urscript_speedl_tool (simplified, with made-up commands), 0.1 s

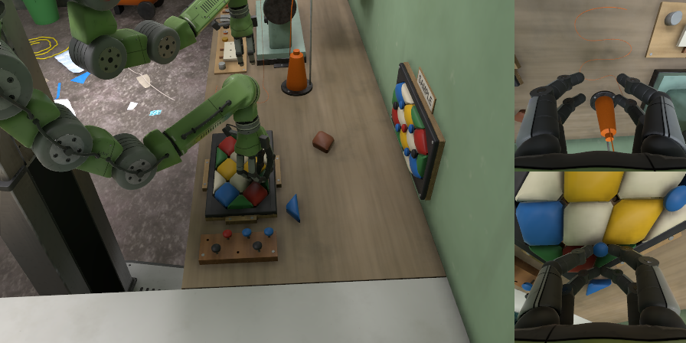R -51 874 931, 11 99 -11, 58 3 81, 18, tips 18 -16 146, 18 18 147, -18 7 143, -18 -7 143. L -83 775 1393, 7 99 7, -1 -7 100, 46, tips 18 31 146, 18 -31 147, -18 -31 146, -18 31 146. Base. Camera 1704, -4 68 73, 100 6 0

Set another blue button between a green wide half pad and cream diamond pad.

right: speedl(in_tool([0.002, 0.000, -0.013, 0.00, 0.00, 0.00]), a=5)
right: rq_move(218)
right: set_thumb([0.010, -0.011, 0.001])
right: set_index([0.000, 0.021, 0.001])
right: set_middle([0.000, 0.022, 0.001])
right: set_ring([0.000, -0.021, 0.001])
left: speedl(in_tool([0.000, 0.000, 0.000, 0.00, 0.00, 0.00]), a=5)
left: rq_move(161)
left: set_thumb([0.000, 0.000, 0.000])
left: set_index([0.000, 0.000, 0.000])
left: set_middle([0.000, 0.000, 0.000])
left: set_ring([0.000, 0.000, 0.000])
set_base([0.000, 0.000, 0.00])
